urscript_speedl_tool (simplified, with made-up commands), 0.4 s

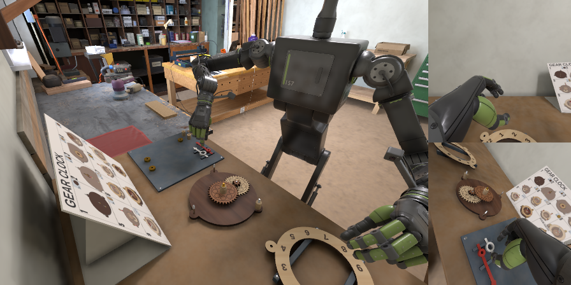R -33 434 684, 0 100 -1, -25 -1 -97, 17, tips 15 25 124, 15 69 126, 7 43 74, -10 40 66, -22 39 59. L 256 340 203, -81 58 -8, 34 58 74, 45, tips 15 -17 124, 24 -77 125, 7 -77 125, -10 -40 66, -21 -39 60. Base. Camera 1362, 1 54 84, 100 -2 0

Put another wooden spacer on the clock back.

right: speedl(in_tool([-0.166, -0.152, 0.001, 0.02, 0.01, 0.00]), a=5)
right: rq_move(212)
right: set_thumb([0.000, 0.000, 0.000])
right: set_index([0.000, 0.000, 0.000])
right: set_middle([0.000, 0.000, 0.000])
right: set_ring([0.000, 0.000, 0.000])
right: set_little([0.000, 0.000, 0.000])
left: speedl(in_tool([0.000, 0.000, 0.000, 0.00, 0.00, 0.00]), a=5)
left: rq_move(137)
left: set_thumb([0.000, 0.000, 0.000])
left: set_index([0.000, 0.000, 0.000])
left: set_middle([0.000, 0.000, 0.000])
left: set_ring([0.000, 0.000, 0.000])
left: set_little([0.000, 0.000, 0.000])
set_base([0.000, 0.000, 0.000])
